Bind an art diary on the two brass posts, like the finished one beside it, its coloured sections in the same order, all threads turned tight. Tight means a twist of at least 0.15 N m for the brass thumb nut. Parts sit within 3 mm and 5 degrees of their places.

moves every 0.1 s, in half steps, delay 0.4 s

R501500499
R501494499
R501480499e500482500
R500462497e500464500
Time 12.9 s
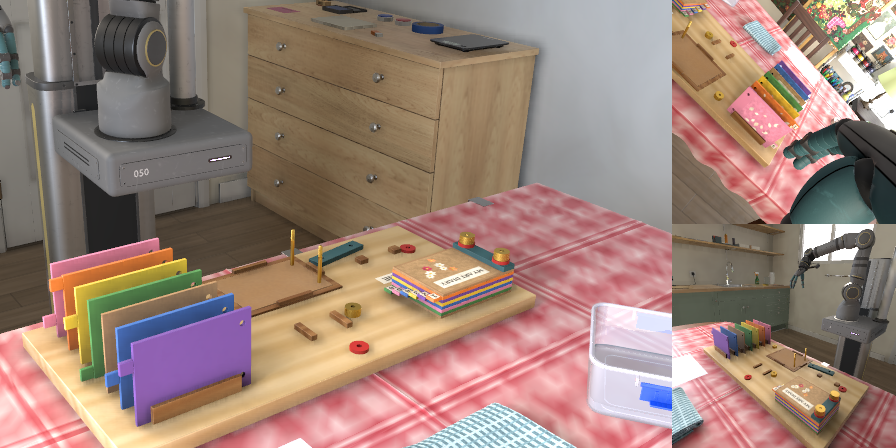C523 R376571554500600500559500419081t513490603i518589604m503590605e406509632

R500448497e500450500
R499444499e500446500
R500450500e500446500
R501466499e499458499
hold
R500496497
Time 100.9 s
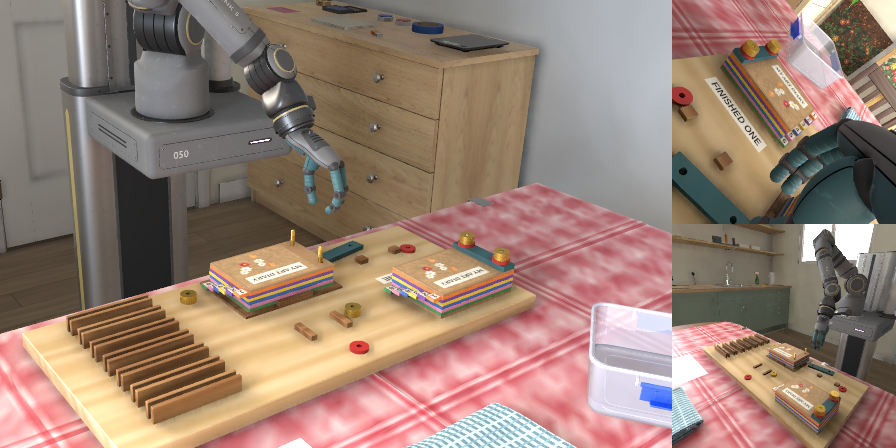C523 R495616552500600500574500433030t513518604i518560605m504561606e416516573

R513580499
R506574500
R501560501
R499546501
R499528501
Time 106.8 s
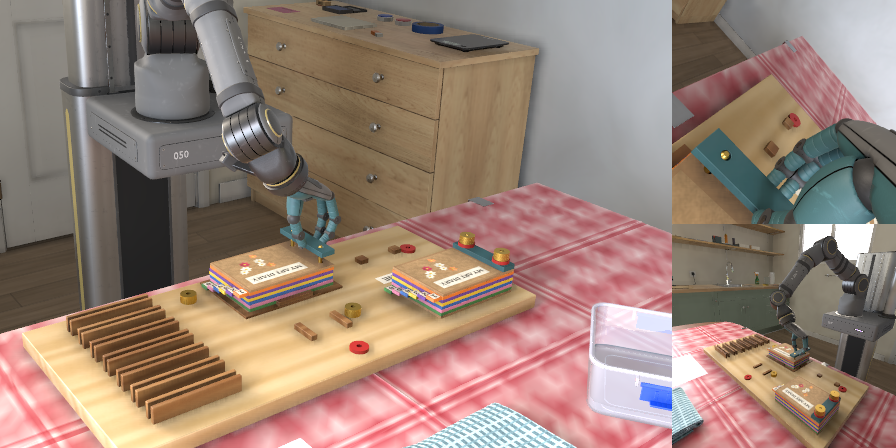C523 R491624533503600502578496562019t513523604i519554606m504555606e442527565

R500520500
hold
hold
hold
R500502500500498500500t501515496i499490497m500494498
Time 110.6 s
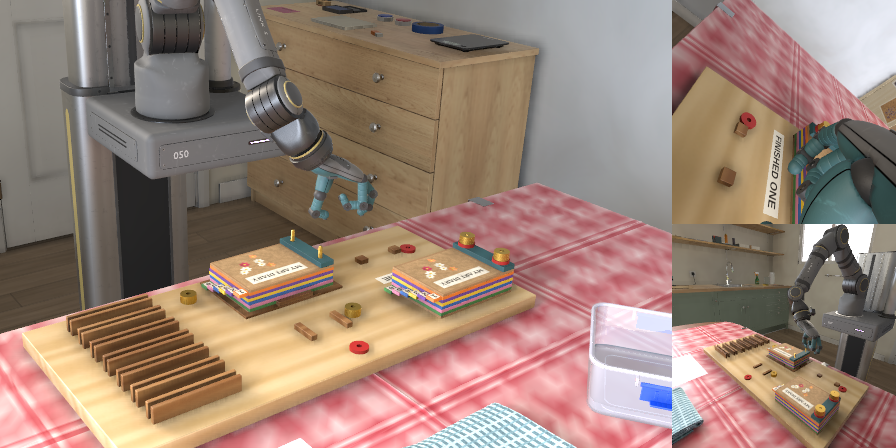C523 R504619543503600502597497524027t513513591i513567592m506537563e445517575

R540500531499544501500i500499500e512494513
R536502530500542503500t500503499i500496499m500500499
R534502528503540503500t500498500i500499500m499500500
R537500526501540501500t500501500i500498499
R540500526500542500500t500499501i499502501m500500501
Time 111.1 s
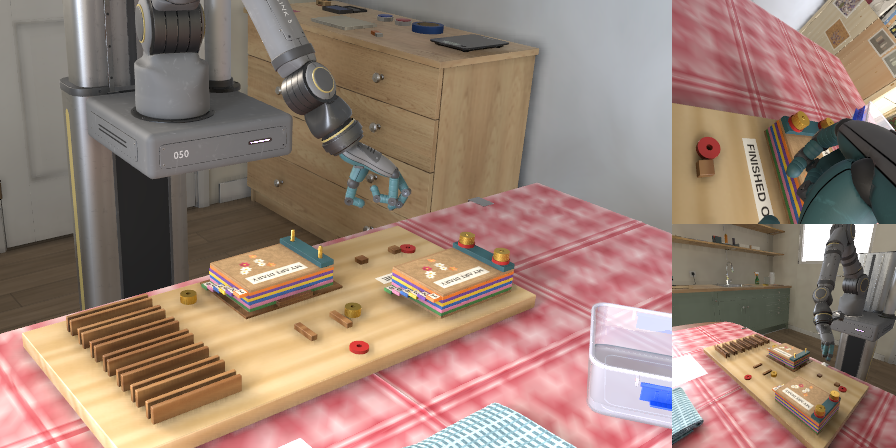C523 R516619551502600500598498478023t513515590i513565591m506537562e446513581

R543510529499548501500i500501501
R544524530499548501500
R539546524497538500500
R525562515499524499500
R513566505
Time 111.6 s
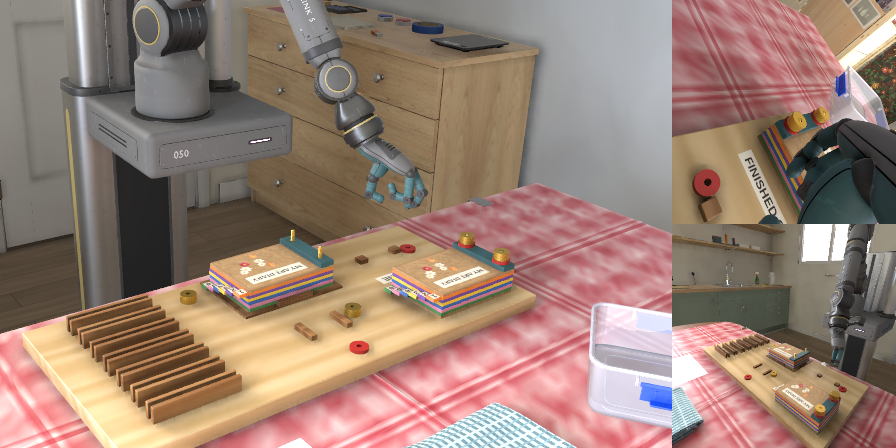C523 R523620558500600501587501451022t513516590i514563591m505537562e458511593

R503558500
R500536500
hold
hold
R499500499
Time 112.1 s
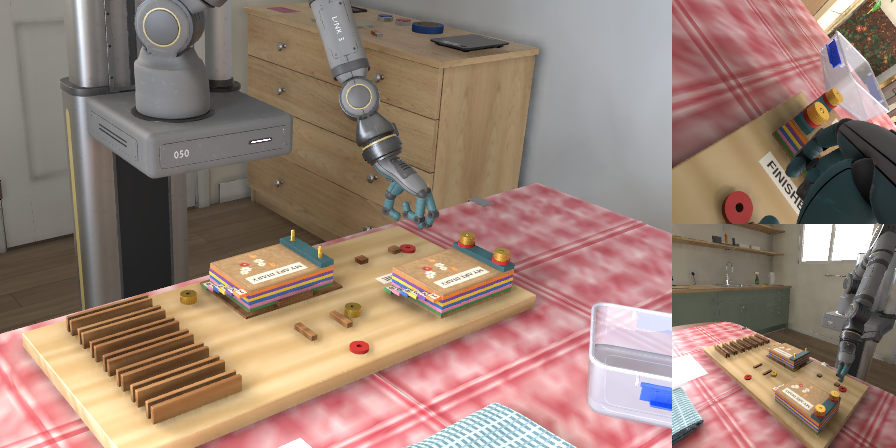C523 R529630562500600501575501433023t513515591i514564592m505537563e475519610

hold
R499500499
R501514501
R506532503
R506542503
R501540501
R500528500
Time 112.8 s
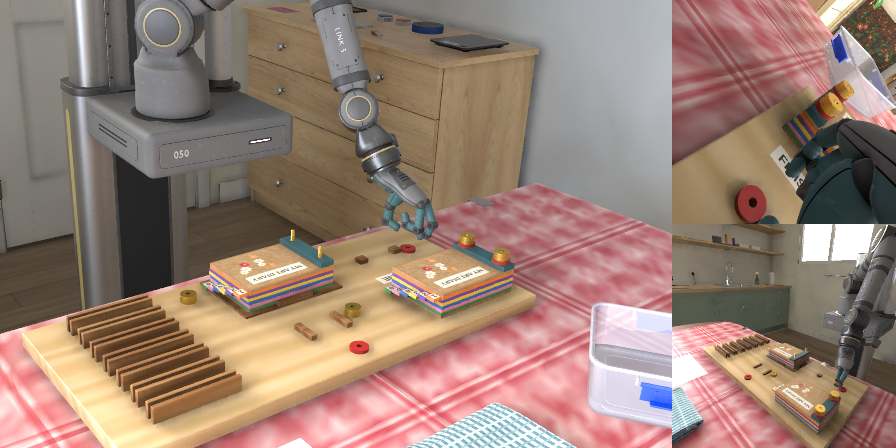C523 R529634562500600501575501433023t513515591i514564592m505537563e478523610

hold
hold
hold
Rt501504500i500496500
Rt501505500
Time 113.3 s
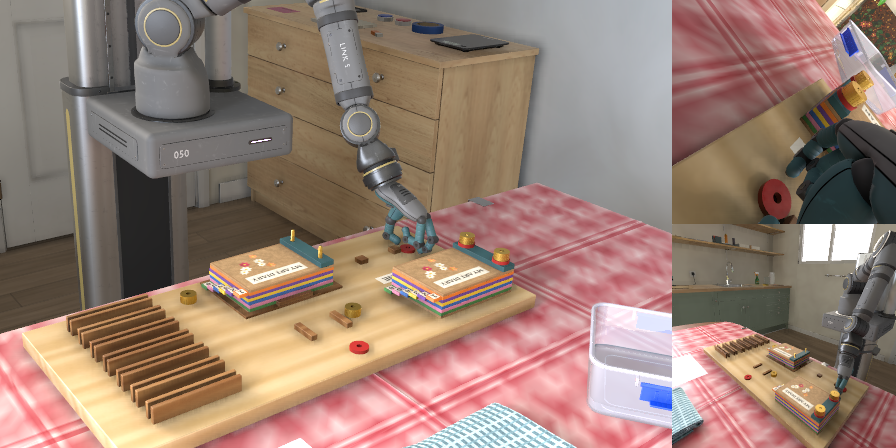C523 R530641562500600501575501433023t513515591i514564592m505537563e481529611

R497502500i501495500
Ri501495500
Rt500502500
Ri500495501
Rt500502500i500496501
Rt500503500i500495501
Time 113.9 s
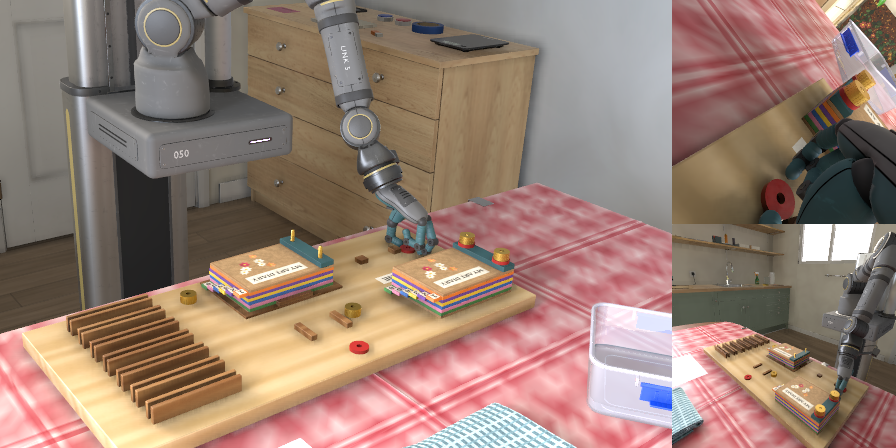C523 R531641562500600500575500433017t514519591i514561591m505537563e482529611

Rt500499500i500499500
Rt500501499i500497499m500500499
Rt501503498i501495498m500500497
Ri501496498
R497498500t501505498i501495498m500500497
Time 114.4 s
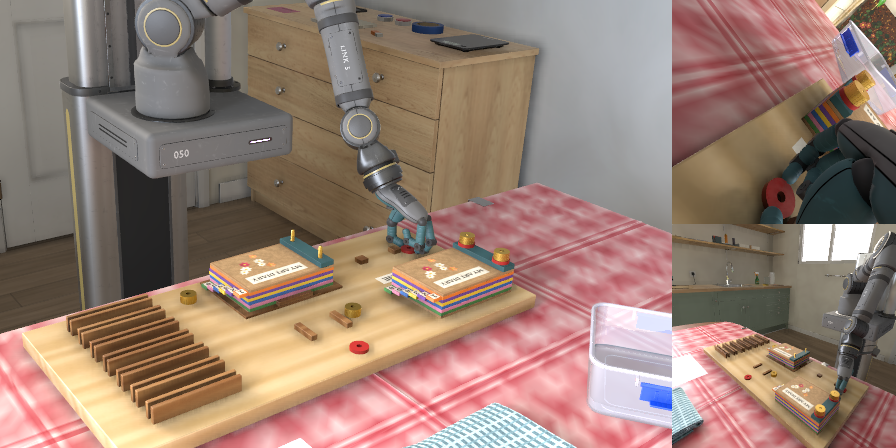C523 R531641562500600500575500433013t514521591i514556592m505537563e482529611

R497486500m500500497
R497466497t500504499
R493436493m500500497
R481418479
R450422451
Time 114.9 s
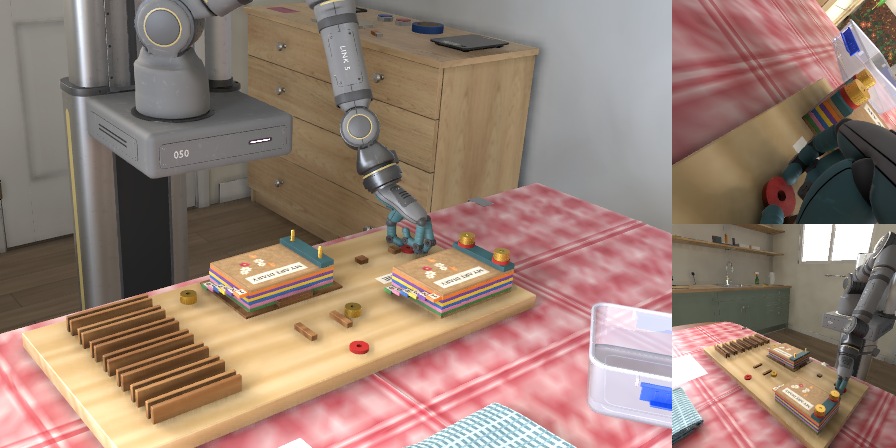C523 R530641562500600501575500433011t514522590i515555591m505537560e482529611

R421438423m500500498
R399458403
R391468397
R388472394t500504498m500500498
R388474394
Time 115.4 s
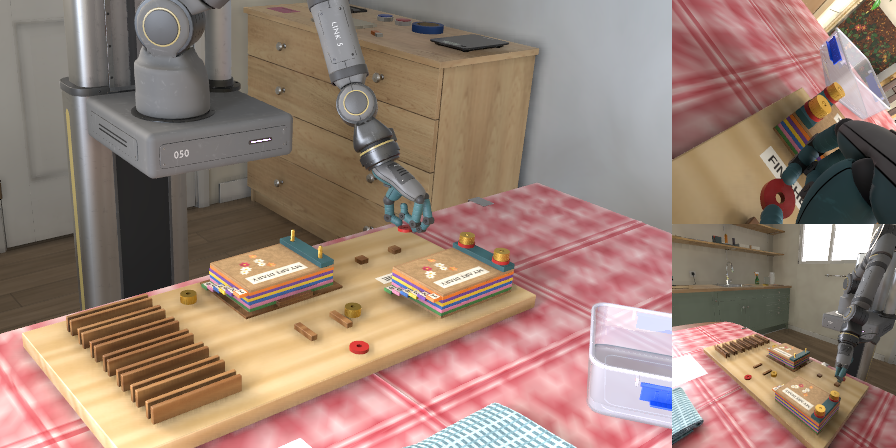C523 R527630559500600501575500433011t514522591i515555591m505537556e474519608

R392478395
R402486405
R424500426
R447512451
R473514473
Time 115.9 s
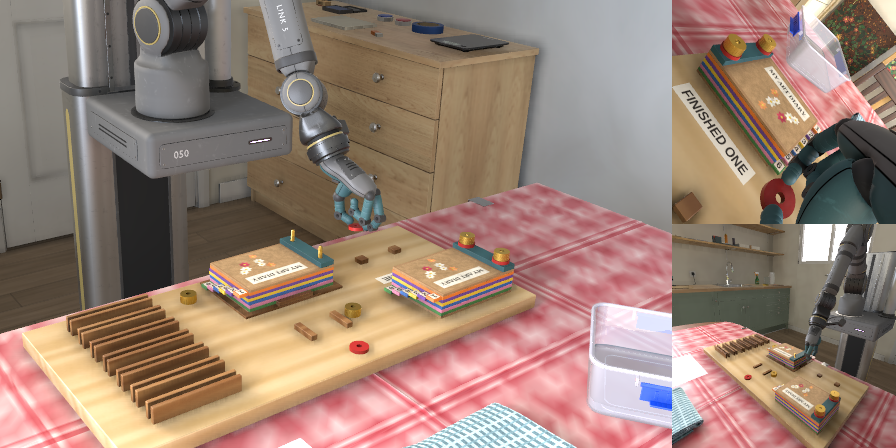C523 R506622539500600501575501434011t514522591i515555591m505537553e456512590

hold
hold
hold
hold
R509500513
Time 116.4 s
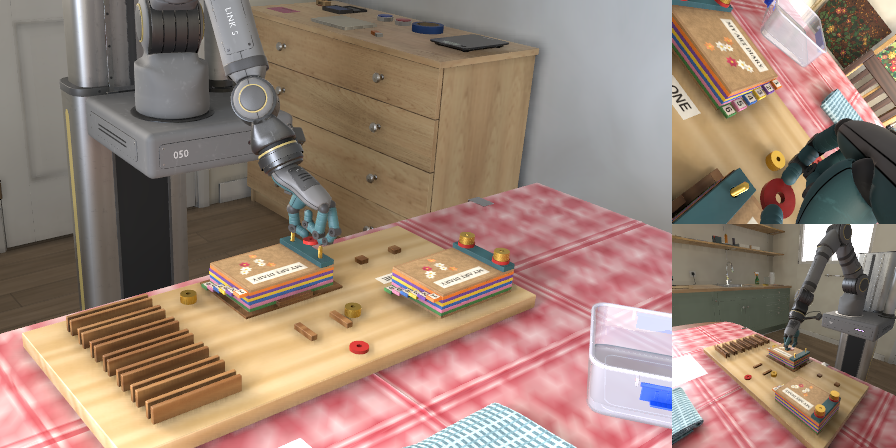C523 R491622525500600501575500434011t514522591i515555591m505537553e442513578

R520502525
R524508529
R519512523
R509510513
R503506506499500501500
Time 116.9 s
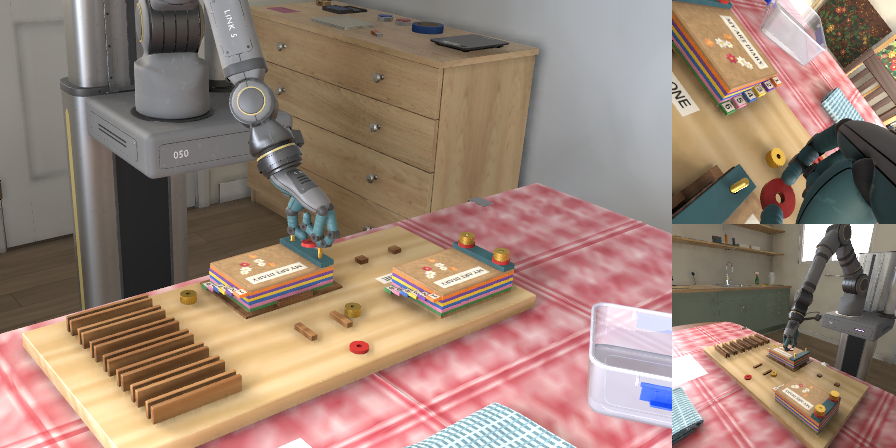C523 R491623525500600501575501433011t514522591i515555591m505537553e442513578

hold
R500500500
hold
hold
R499502499
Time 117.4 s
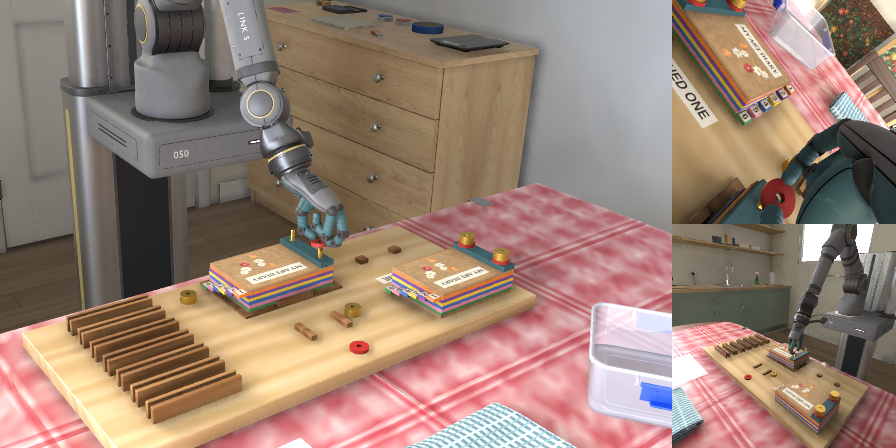C523 R494625529500600500575500433011t514522591i515555591m505537553e448513581

R499506499
R500510500
R500512500
R500512500
R499512499
R500512500
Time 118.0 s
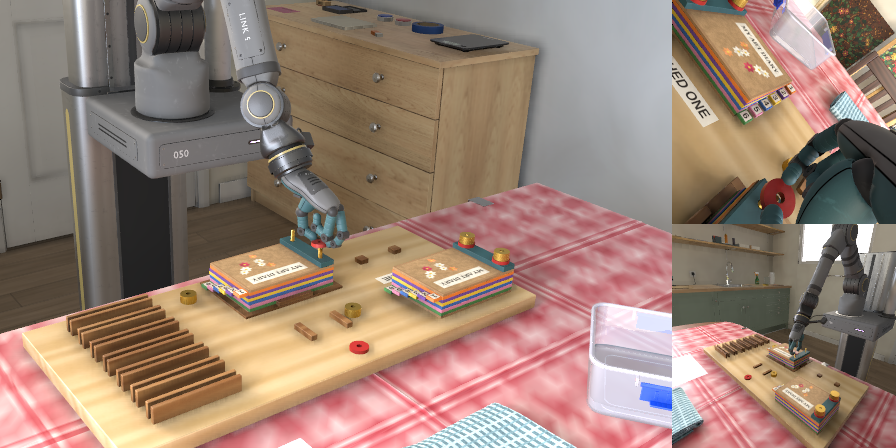C523 R494625529499600500575500433011t514522591i515555591m505537553e449513581

R500514500
R500512500
hold
hold
hold
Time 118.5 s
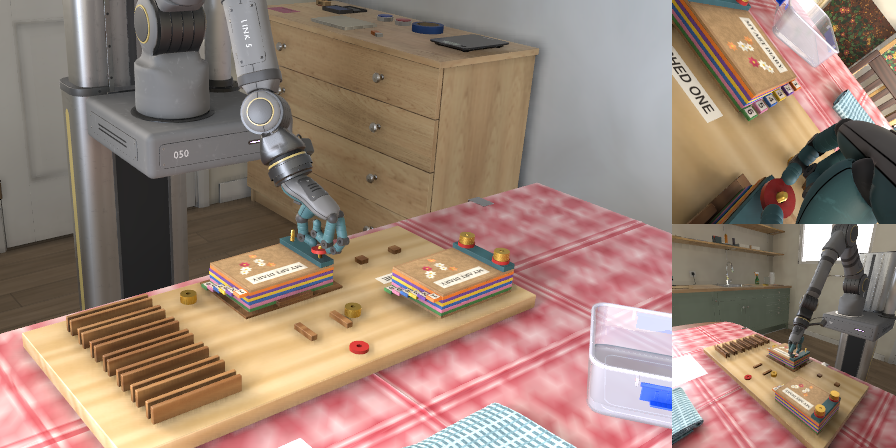C523 R494627529499600500575501433011t514522591i515555591m505537553e451515581

R499498499500498500500t500503498i500497499m500501500
R499498499500496500500t500501500i500499500m500501500
R499498499500494500500t500499500i500501500m500499500
R500496500t500498500m500499500
R499480499500500500500t500497500i500502500
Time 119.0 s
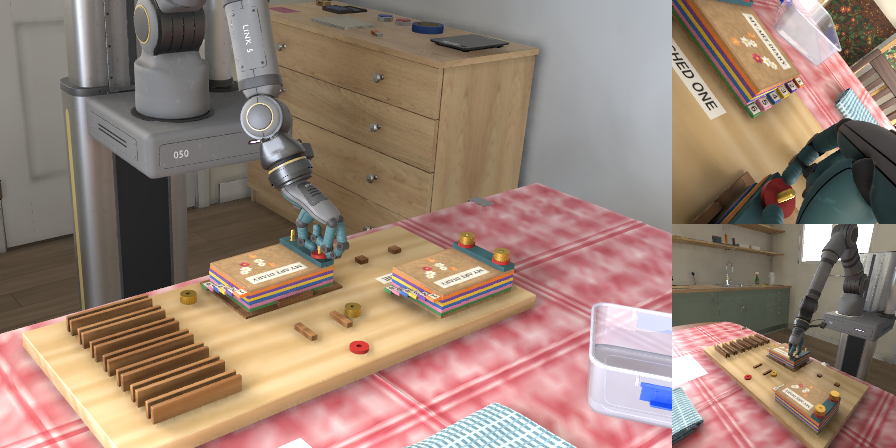C523 R494629529499600500575500433011t514522591i515555591m505537553e452516580

R502464493500506500500t500497500i500503500
R512468459500514497500t499494500i499506500m500500503
R520484422500522500500i499507500m500500505
R530504388500526500500i499505500m500500505
R535514370500528500500m500500505
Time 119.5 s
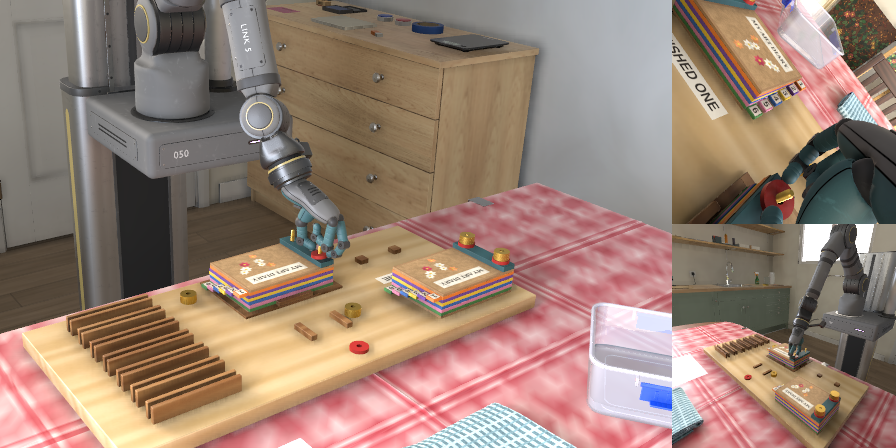C523 R494628529499600500576501435013t514521591i515556591m505537553e451515580

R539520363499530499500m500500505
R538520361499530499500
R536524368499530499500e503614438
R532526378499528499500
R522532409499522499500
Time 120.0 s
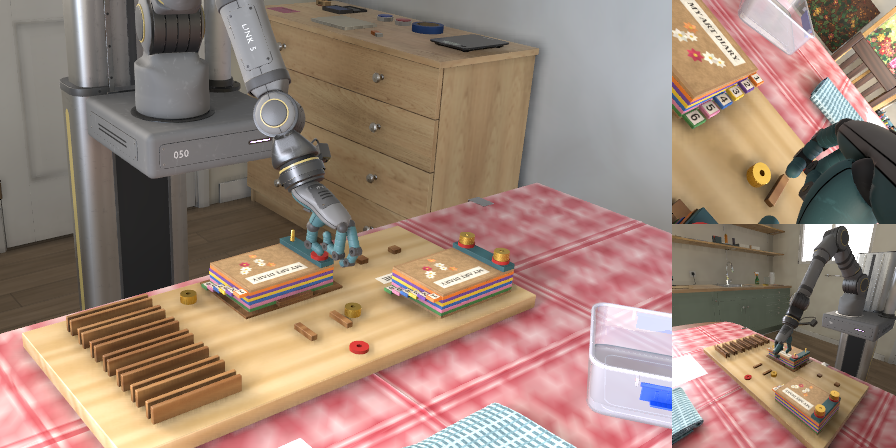C523 R499625513499600500566501425023t513515591i514563591m505537558e446521572

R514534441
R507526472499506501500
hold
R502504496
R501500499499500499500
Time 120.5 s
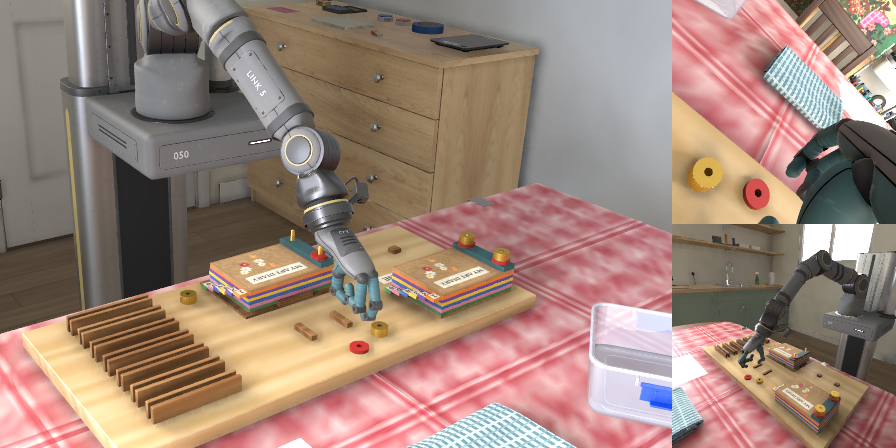C523 R506631487500600501550501413023t513515591i513563591m505537562e446544559

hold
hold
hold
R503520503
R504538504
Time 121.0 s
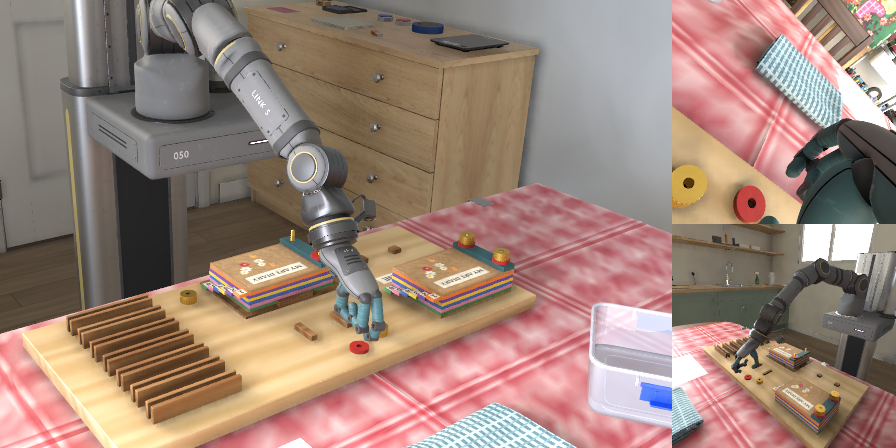C523 R507634483499600500547500412023t513515591i513563591m505537562e448550558

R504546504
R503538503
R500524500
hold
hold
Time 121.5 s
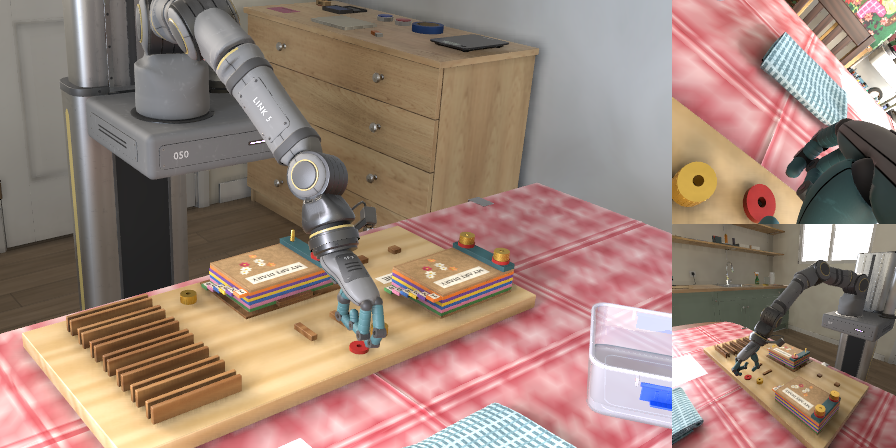C523 R508638484500600500547500412023t513515591i513563591m505537562e449551558

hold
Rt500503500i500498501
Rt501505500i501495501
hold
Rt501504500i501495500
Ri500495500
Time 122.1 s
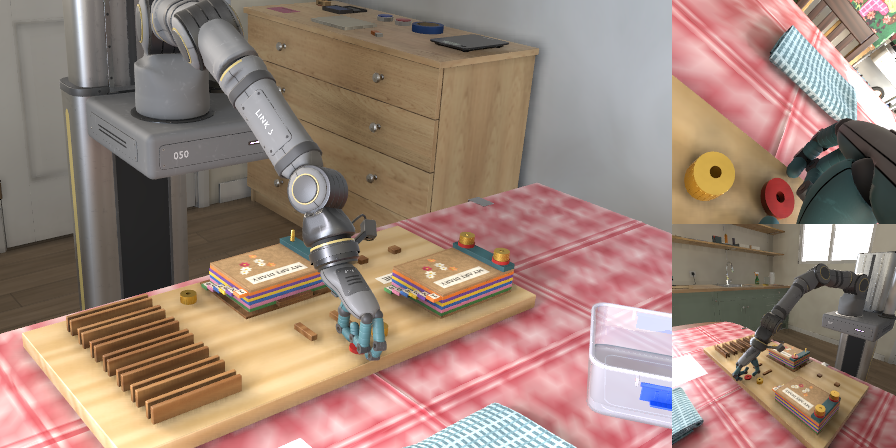C523 R508641484500600499547499412022t513515591i514563591m505537562e450555558

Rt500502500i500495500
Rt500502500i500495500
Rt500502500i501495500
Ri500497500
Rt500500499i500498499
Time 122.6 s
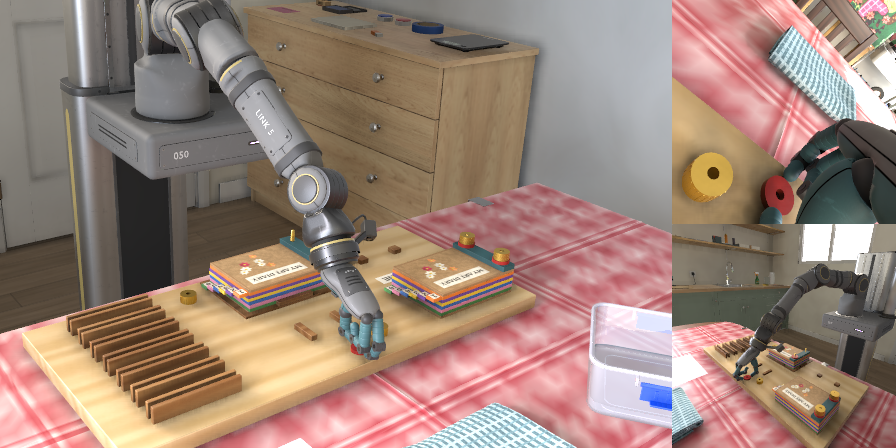C523 R508641484500600499547499412014t514521591i514558592m505537562e450555558

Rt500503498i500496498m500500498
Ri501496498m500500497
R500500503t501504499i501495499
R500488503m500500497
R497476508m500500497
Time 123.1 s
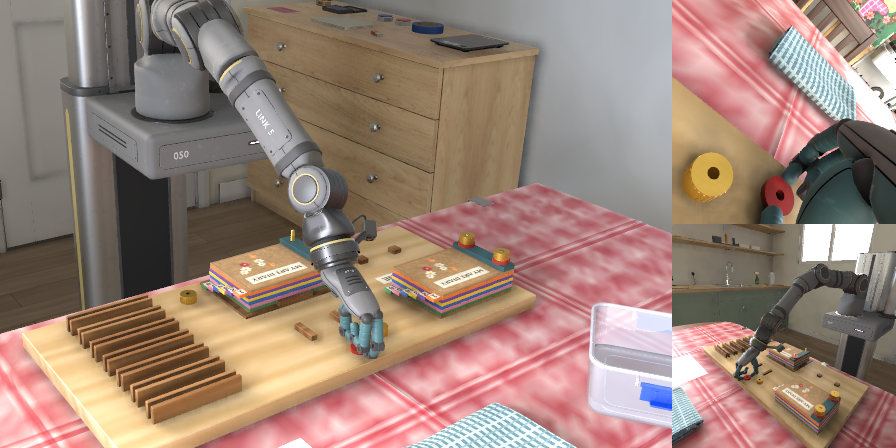C523 R508641484500600499547499412012t514521591i514555591m505537562e450555558

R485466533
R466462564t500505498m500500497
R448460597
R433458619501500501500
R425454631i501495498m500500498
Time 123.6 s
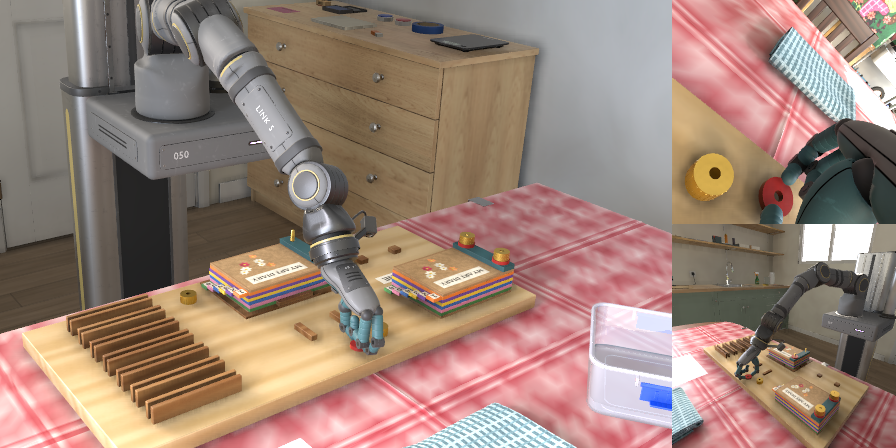C523 R508639485500600500547500412011t515522591i515554592m505537557e450553558

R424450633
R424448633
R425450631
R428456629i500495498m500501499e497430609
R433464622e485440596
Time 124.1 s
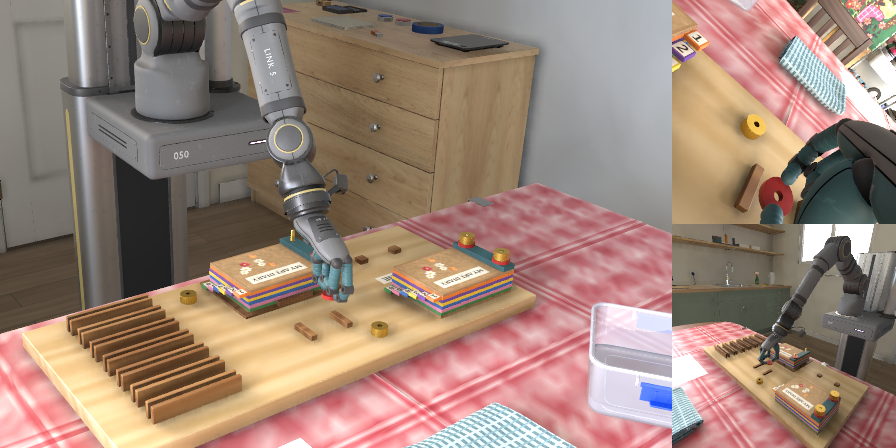C523 R497631506500600499548500412011t515522591i515555592m506537554e458528573

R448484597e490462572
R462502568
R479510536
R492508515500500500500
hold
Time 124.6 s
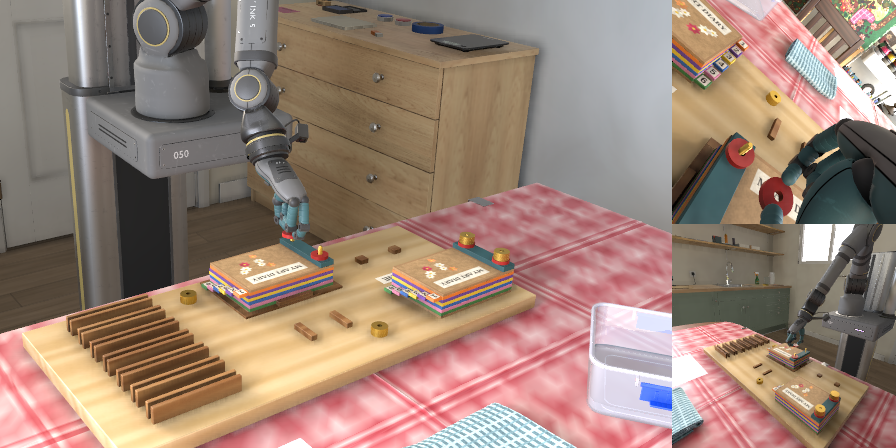C523 R482622533500600499547499412011t515522591i514555592m505538553e462512597

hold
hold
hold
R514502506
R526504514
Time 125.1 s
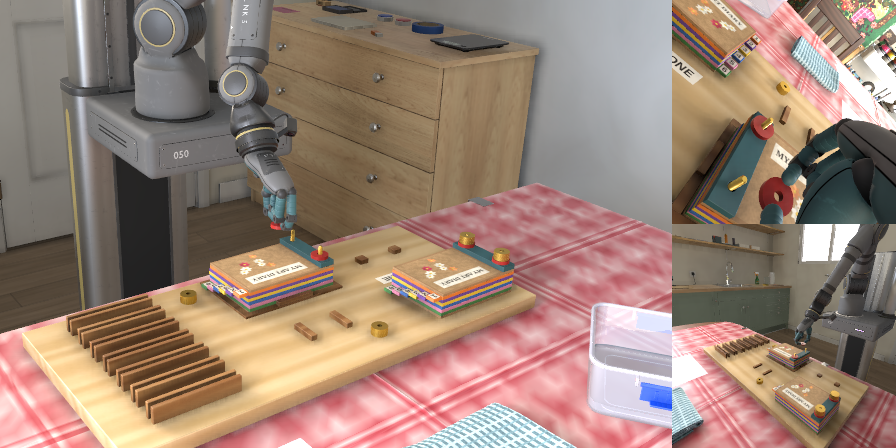C523 R478623540500600499547499412011t515522591i514555592m505538553e462510603

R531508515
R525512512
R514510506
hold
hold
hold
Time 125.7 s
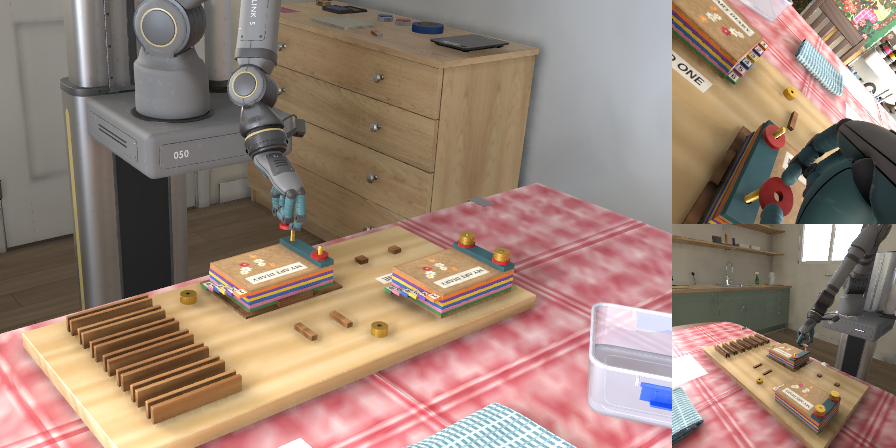C523 R482624542500600500547500412011t515522591i514555592m505538553e464511605

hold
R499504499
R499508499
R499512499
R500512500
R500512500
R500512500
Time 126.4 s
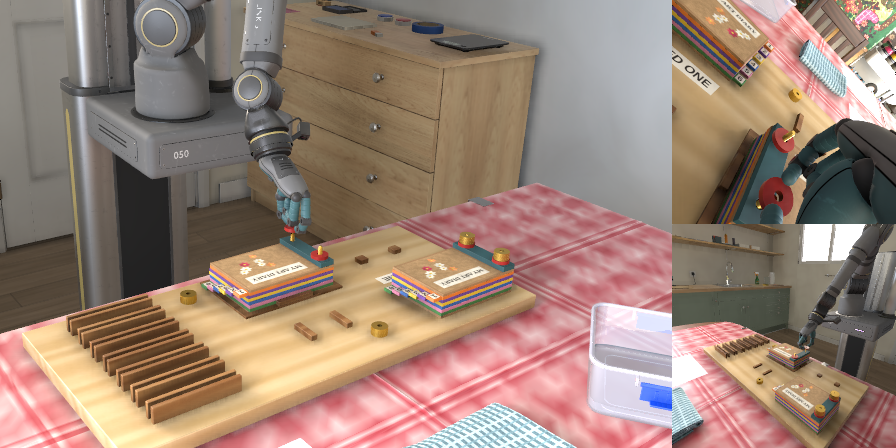C523 R483625542500600500547500412011t515522591i514555592m505538553e465512606

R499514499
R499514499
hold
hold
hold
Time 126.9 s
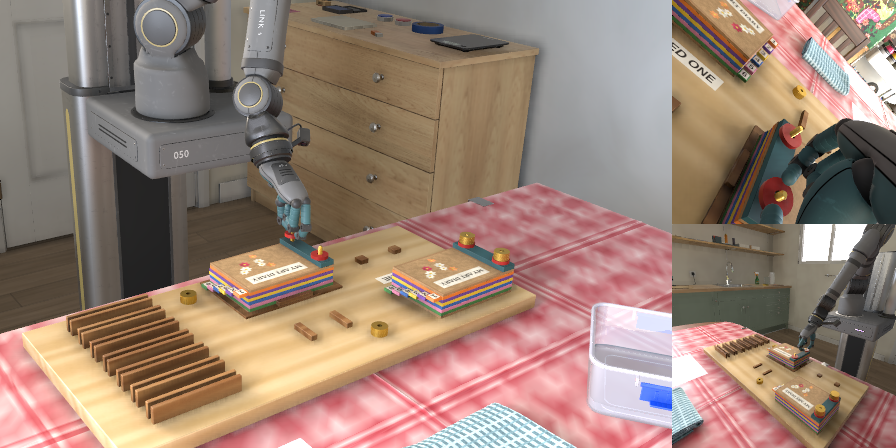C523 R483628542500600499547500412011t515522591i514555592m505538553e468514605

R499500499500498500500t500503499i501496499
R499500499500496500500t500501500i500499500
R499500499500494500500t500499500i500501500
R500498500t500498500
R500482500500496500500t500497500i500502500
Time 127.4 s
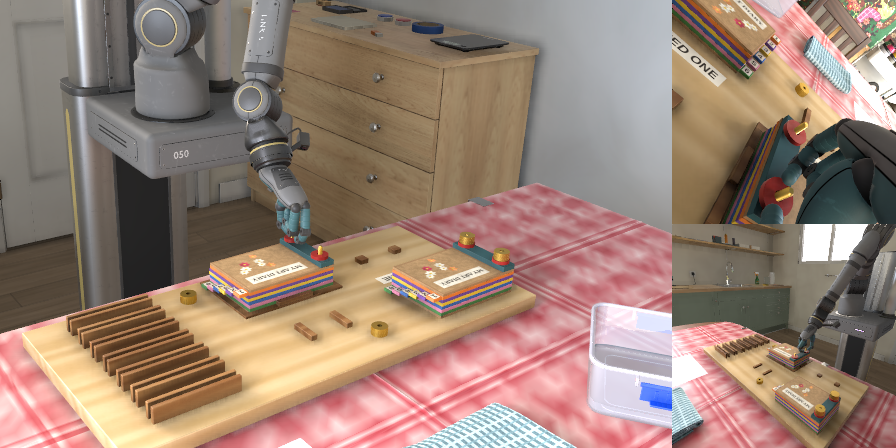C523 R483629542500600500547500412011t515523591i514555592m505538553e469515605

R499462499t500497500i500503499
R499450499t499494500i499507499m500499503
R499452499i499507500m500499506
R500466497i499505500m500498506
Rm500500505
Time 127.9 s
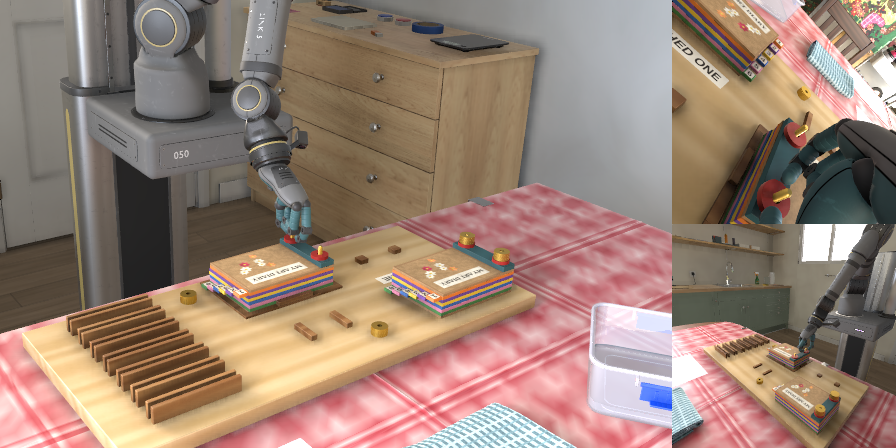C523 R483628542500600499550499413014t514520591i514556592m505538553e468515604

R499494499m500500504
hold
Rm500500502
hold
Ri500501502m500500502
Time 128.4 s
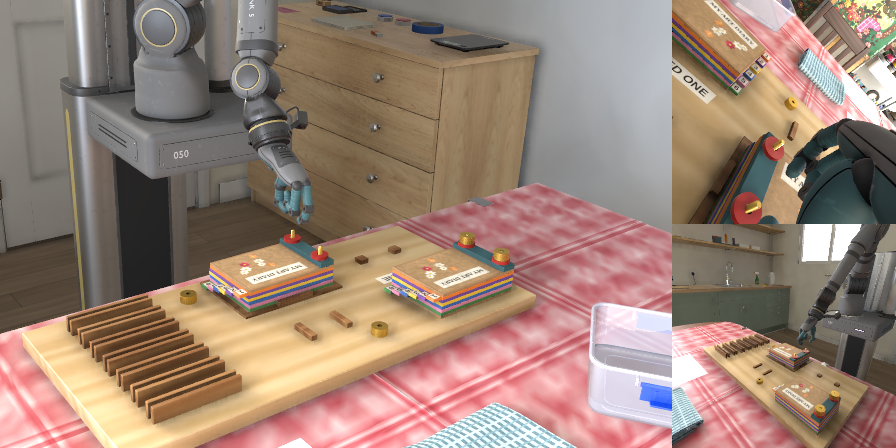C523 R483620542500600499550499414022t514515591i513563591m505536559e460508606

Rt500496506i500506508m499501510
Rt501488512i501516513m499509527
Rt501479512i504521510m499533539
Rt501480507i505516505m501550532
Rt499486502i505509501m501539518
Ri504504500m501524503
Rt498497500m500512500
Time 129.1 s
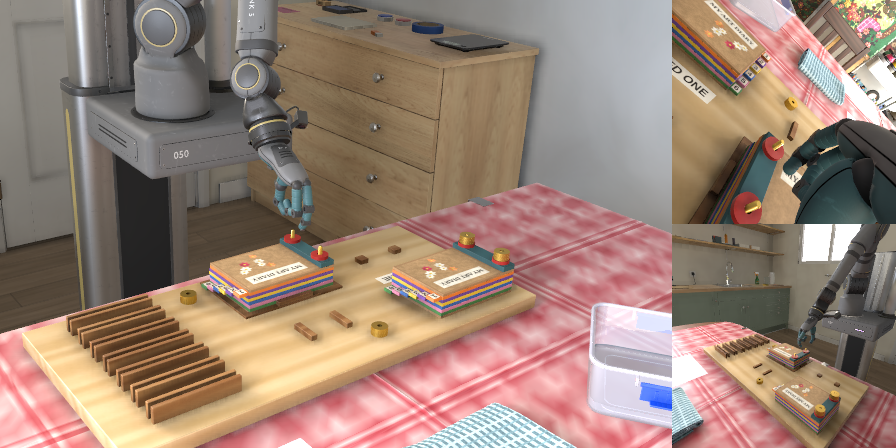C523 R483620542500600499550499414037t514508599i513575602m504539580e460508606

hold
hold
R484498485500496500500t500506501i500495501m500492500
R469498472500492500500t500511501i500489501m500488500
R454498458500488500500t500514501i500488501e476498457
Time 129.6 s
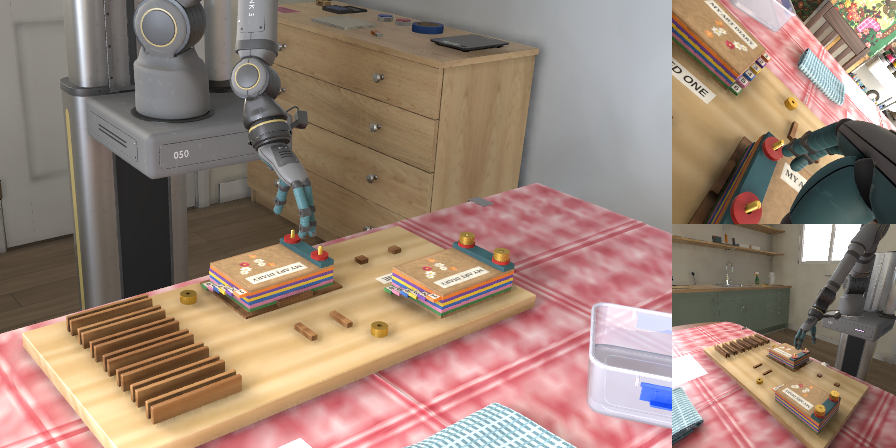C523 R483620542500600499550499414081t513490603i520589604m505587605e460508606

R448498453501486499500t500512500i500489500m500489500e476500454
R445498453501486499500t500511500i500489500m500488500
R444498451501486501500t500512500i500489500m500488500
R444498451501486501500t500506500i500489500m500490500
R444498451500486500500t500504500i500496500
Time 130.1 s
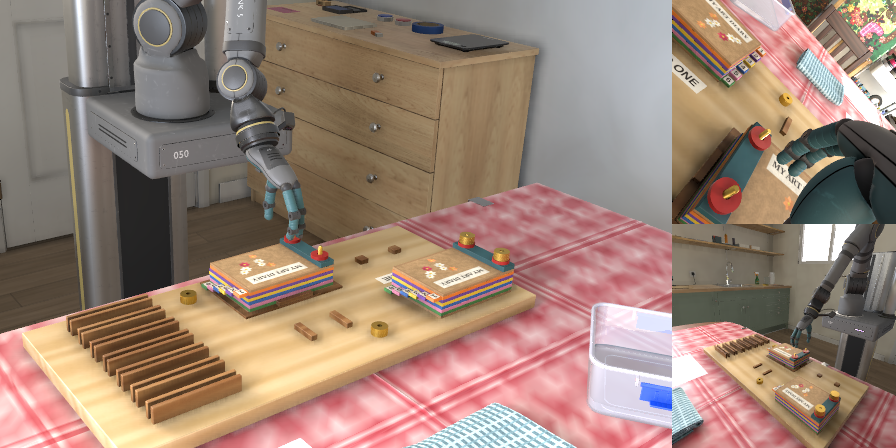C523 R478620538500600499554499416064t513502605i520578606m505578606e458508602

R444498451500488500500t500503500i500496500
R444498454500488500500t500503500
R444498454500486500500t500501500i500497500m500498500
R445498453500486500500t500506499i500496499m500496499
R444500451500486500500t500501500i500500499m501500500
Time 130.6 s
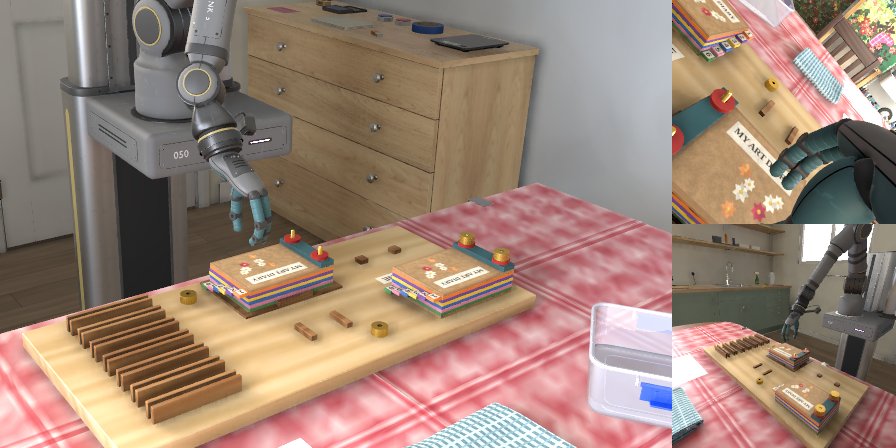C523 R467620528500600500563500422039t513513605i520564606m505564606e453509592

R444506451500486500500t500501500i500501500m500501500
R448524455500488500500m500502500
R455540463500490500500
R468554475
R484554485500496500500e506546459
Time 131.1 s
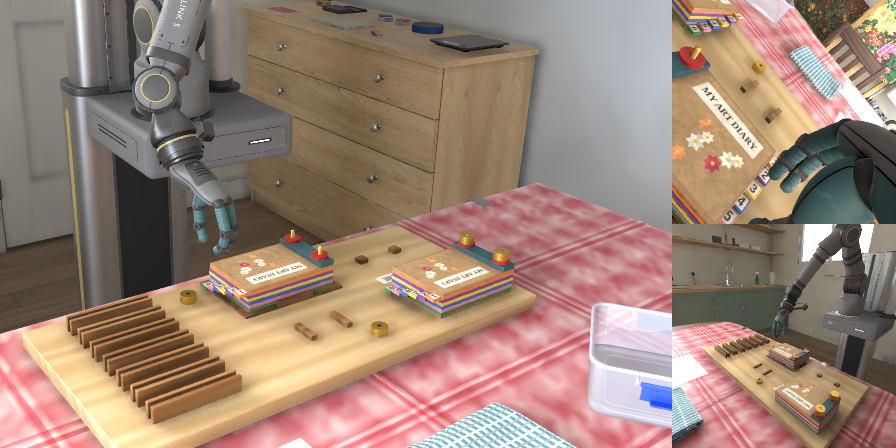C523 R455619518500600500570500429032t513517604i520561605m505561605e450513583

R493540493e508532476
R499520499
hold
hold
hold
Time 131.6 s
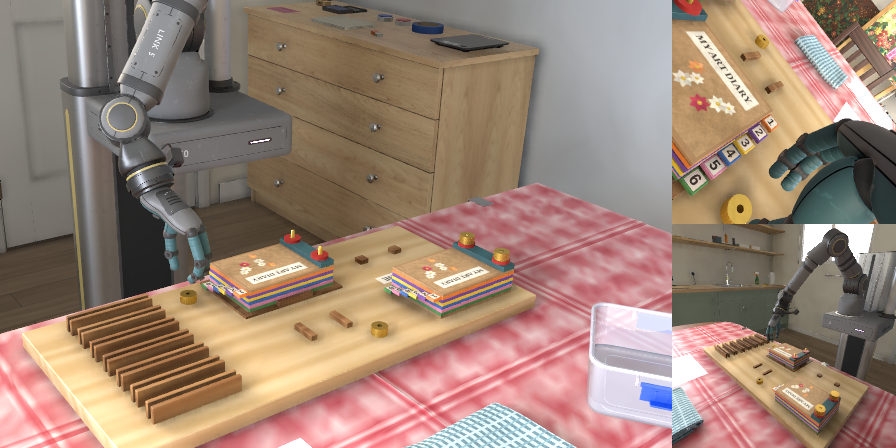C523 R448628512500600500574500433034t513516605i520562605m505563605e449522573

hold
R503516503
R504530507
R504542507
R503538503
R501528501
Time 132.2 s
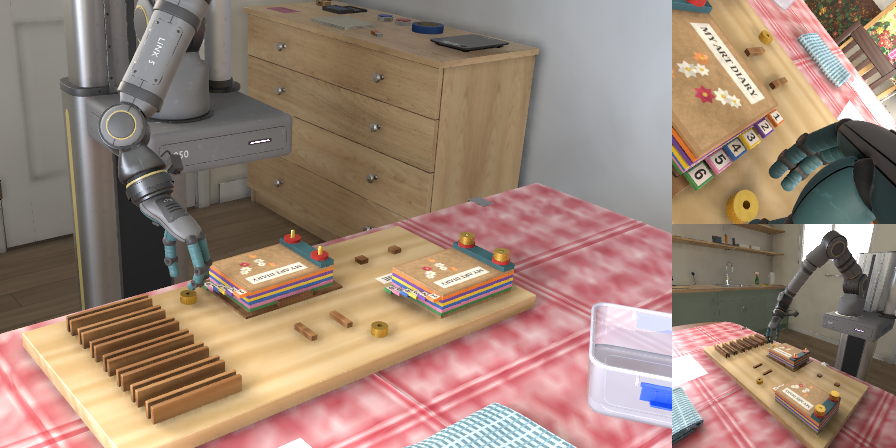C523 R447630512500600500574500433034t513516605i520562605m505563605e450524571

hold
R500504500
hold
hold
Rt500506500i500494500m500495500
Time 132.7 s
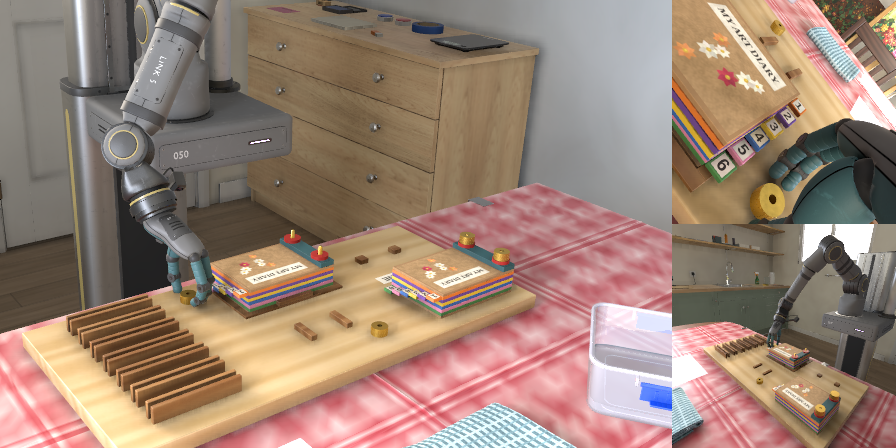C523 R448637513500600500574500433034t513516605i520562605m505563605e451528569

Rt500512500i500488500m500489500
Rt500507500i500493500m500493500
Rt500505499i499497499m500498499
Rt501508497i499497498m500498498
Rt501511496i499495498m500496498
R500486500t501510497
R500462500m500495499
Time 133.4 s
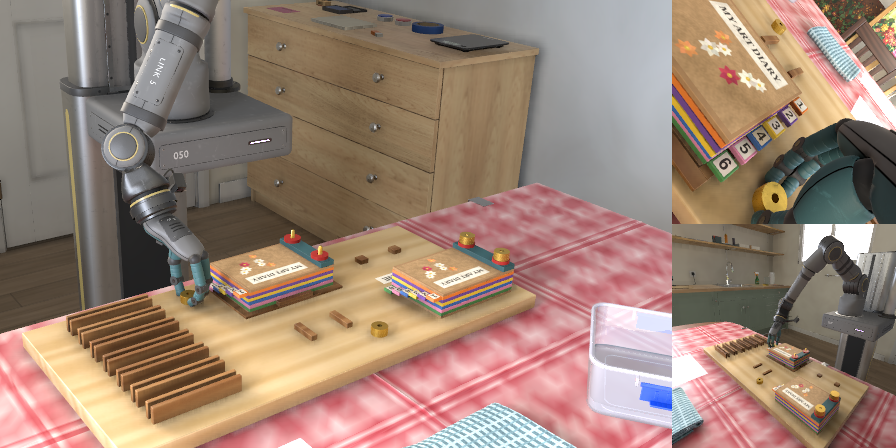C523 R448637513500600500574500433018t513524605i520554606m505555605e451528568

R507436502500492500500t500508498i499494499
R518416505500478500500t500509498
R539422510500454500500m500495498
R562446517500428500500t501511497i499494498m500494498
R583472522500404500500t501512497
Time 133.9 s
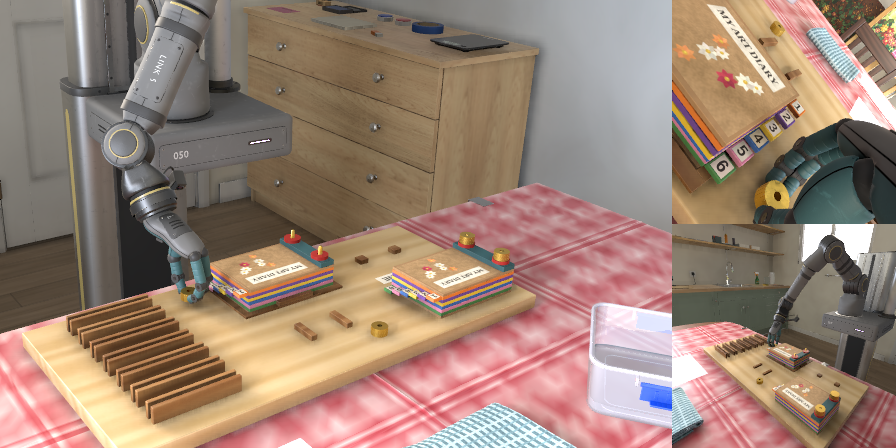C523 R448635513500600500575500433016t513526603i520554605m505555604e451527569

R595488526500390500500e527532486
R601492530501384499500
R602492531501380499500
R602492531501380499500
R604492530500380500500
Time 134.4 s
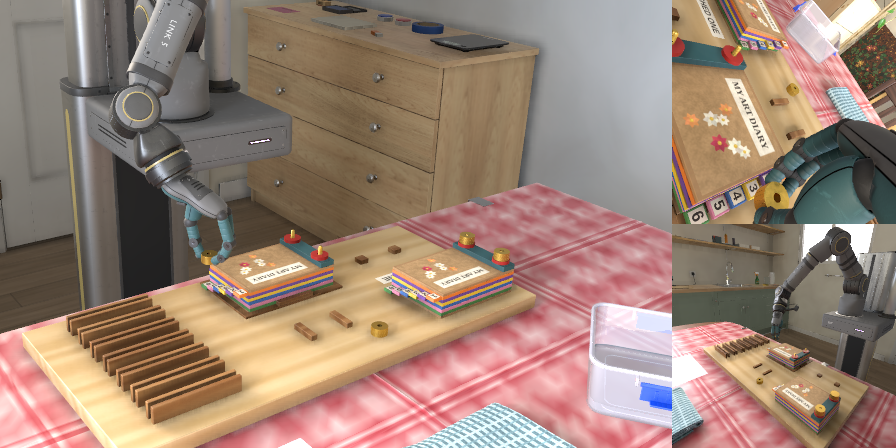C523 R457622515500600500593500464016t513526604i520553605m506554605e450521574

R599492528500384500500
R595492526500388500500
R587494523500398500500
R576494520500412500500
R560496518500432500500
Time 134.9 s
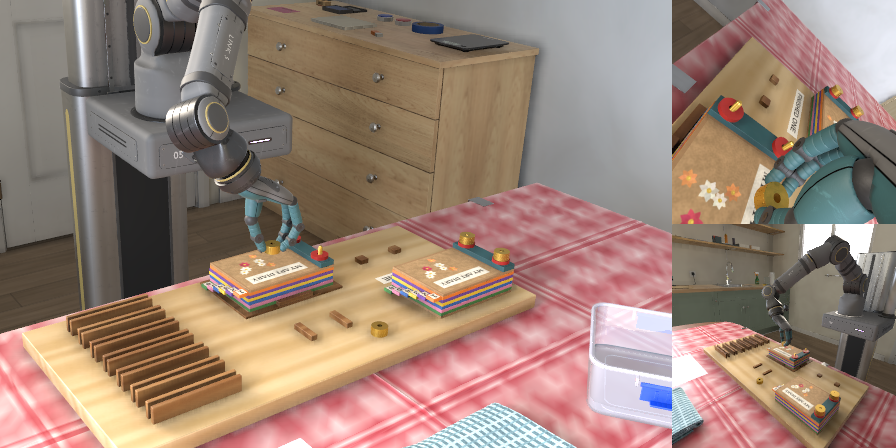C523 R479620521500600500587500549016t513526604i520553605m506554605e458531571

R542500513500450500500
R527502508500468500500
hold
hold
hold
